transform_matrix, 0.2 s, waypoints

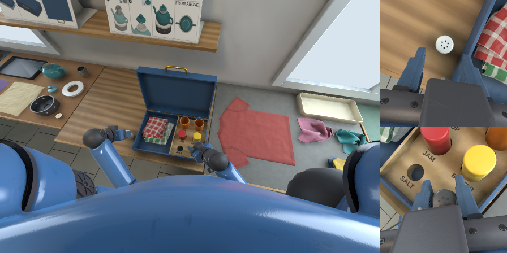R 332 -16 78, 53 42 -74, 62 -78 0, 35. L 391 361 109, 47 3 -88, 6 -100 0, 53. Base. Head 0 63. Camera 93 0 783, 45 0 -89, 0 -100 0
right matrix: 0.582 0.620 0.526 0.332 0.459 -0.785 0.417 -0.016 0.671 -0.001 -0.741 0.078; gripper: 0.035
left matrix: 0.881 0.057 0.470 0.391 0.051 -0.998 0.025 0.361 0.471 0.002 -0.882 0.109; gripper: 0.053
base: 0.000 0.000 0.000
head: 0.002 1.099

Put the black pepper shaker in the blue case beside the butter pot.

right matrix: 0.580 0.623 0.525 0.331 0.461 -0.782 0.419 -0.017 0.672 -0.001 -0.741 0.067; gripper: 0.031
left matrix: 0.881 0.049 0.471 0.391 0.042 -0.999 0.025 0.361 0.471 -0.002 -0.882 0.109
